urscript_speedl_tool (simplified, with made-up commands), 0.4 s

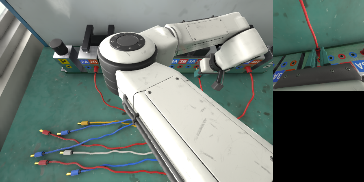R 294 461 281, 0 97 24, -100 0 0, 15. Base. Head 0 67. Camera 543, 0 92 39, 100 0 0

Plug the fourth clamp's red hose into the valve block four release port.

speedl(in_tool([-0.014, -0.002, 0.003, 0.00, 0.00, 0.00]), a=5)
rq_move(254)
set_base([0.000, 0.000, 0.000])
set_head([0.00, 0.00])
